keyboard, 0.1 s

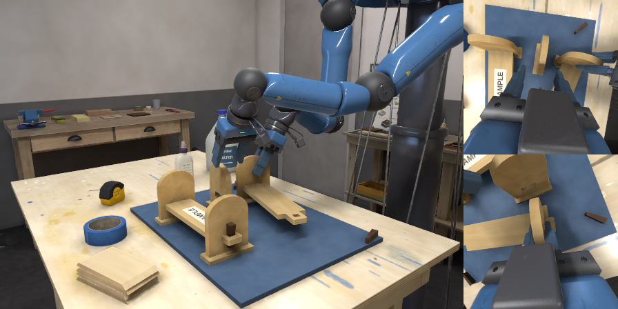R 64 305 1036, -45 87 -22, -35 6 94, 18. L -14 241 930, -25 87 43, 87 0 50, 60. Base. Camera 412, 0 24 97, 100 2 0

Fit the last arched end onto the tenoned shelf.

R> x18 L> a3 f11 w7 x26
